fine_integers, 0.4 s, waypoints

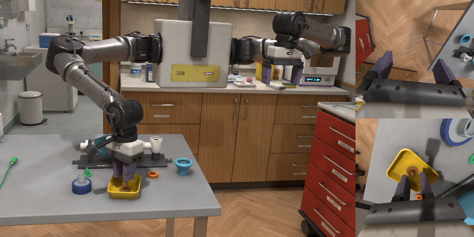R 564 -345 52, 0 0 -100, -78 -63 0, 26. L 479 155 301, 0 0 -100, 0 -100 0, 94. Base. Camera 1420 -442 474, -92 26 -29, 26 97 6
56411,-34455,5180,28333,-13563,38,2567,47875,15524,30122,31413,3,-2,9400,0,0,0

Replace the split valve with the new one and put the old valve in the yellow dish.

51571,-38907,7175,29872,-9715,79,2879,47854,15494,30107,31413,4,-3,9400,2,-8,0
